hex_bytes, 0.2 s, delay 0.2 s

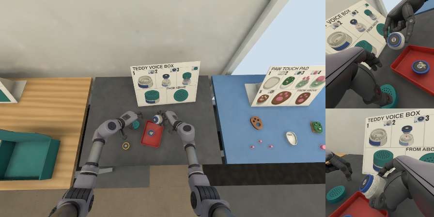R -21 850 258, -69 73 5, -8 -15 99, 33, tips 15 13 124, 23 78 126, 5 45 63, -12 43 56, -28 40 51. L -166 859 238, 16 99 4, -61 13 -78, 72, tips 15 -3 124, 24 -90 126, 5 -90 126, -11 -40 66, -27 -38 60. Base. Camera 933, 0 93 36, 100 0 0

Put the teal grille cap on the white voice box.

800800800800800800CF18008008008008008008008008008008008008008008007CE82081B7BB7C17D8409800800800800800800800800800800800800800800800800800800
